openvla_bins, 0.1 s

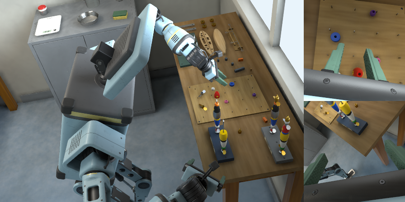R 194 246 1223, 37 -13 92, 85 45 -27, 110. L 355 -102 1712, 73 49 47, -4 72 -69, 39. Base. Camera 2126, -15 -70 -70

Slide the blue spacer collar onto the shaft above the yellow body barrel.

128 128 128 128 128 128 255 133 121 136 128 127 127 90 128 128 128
